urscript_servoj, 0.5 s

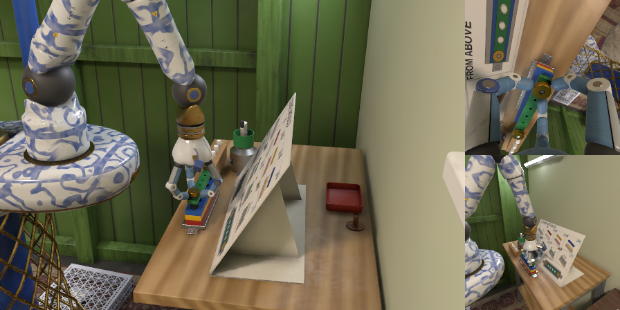R joints 22 27 24 135 -32 23 -143, 383 -8 84, 1 -2 -100, -99 13 -1, 33, tips 0 -24 133, 21 12 133, -21 12 133. Torso joints 577. Base. Camera 647 -1020 669, -15 89 -42, 99 17 0
servoj([0.3874, 0.4736, 0.4190, 2.3527, -0.5582, 0.3994, -2.5011])
rq_move(196)
set_thumb([0.000, -0.024, 0.133])
set_index([0.021, 0.012, 0.133])
set_middle([-0.021, 0.012, 0.133])
set_torso([0.577])
set_base([0.000, 0.000, 0.0000])

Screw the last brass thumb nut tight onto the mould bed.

servoj([0.6757, 0.5729, 0.7529, 2.3553, -0.9132, 0.5200, -2.9883])
rq_move(213)
set_thumb([0.000, -0.022, 0.133])
set_index([0.018, 0.010, 0.132])
set_middle([-0.015, 0.009, 0.133])
set_base([0.000, 0.000, -0.0001])
